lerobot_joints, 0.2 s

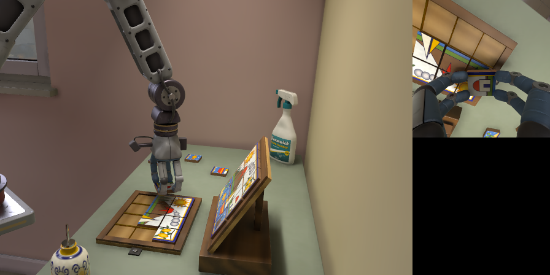R joints 23 31 124 1 25 -88, 707 -174 819, 0 1 -100, 45 90 1, 42, tips 19 -29 131, 18 30 131, -18 29 131, -18 -28 130. Torso joints 371. Base. Camera 142 -841 1242, 69 65 -31, 69 -72 4
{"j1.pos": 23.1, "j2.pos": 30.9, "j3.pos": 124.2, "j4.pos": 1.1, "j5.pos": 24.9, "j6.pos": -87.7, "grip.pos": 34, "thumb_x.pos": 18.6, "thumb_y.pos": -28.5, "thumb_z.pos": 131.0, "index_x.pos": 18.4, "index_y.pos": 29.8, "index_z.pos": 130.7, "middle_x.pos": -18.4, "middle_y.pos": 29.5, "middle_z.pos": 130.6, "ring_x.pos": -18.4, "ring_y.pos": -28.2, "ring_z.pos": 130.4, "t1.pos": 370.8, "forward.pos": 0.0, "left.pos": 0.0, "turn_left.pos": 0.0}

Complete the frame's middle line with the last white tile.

{"j1.pos": 29.5, "j2.pos": 28.7, "j3.pos": 129.4, "j4.pos": 0.0, "j5.pos": 21.9, "j6.pos": -114.0, "grip.pos": 22, "thumb_x.pos": 18.5, "thumb_y.pos": -20.6, "thumb_z.pos": 128.0, "index_x.pos": 18.4, "index_y.pos": 18.8, "index_z.pos": 126.7, "middle_x.pos": -18.4, "middle_y.pos": 18.5, "middle_z.pos": 126.6, "ring_x.pos": -18.4, "ring_y.pos": -19.2, "ring_z.pos": 127.4, "t1.pos": 370.8, "forward.pos": 0.0, "left.pos": -0.1, "turn_left.pos": 0.0}
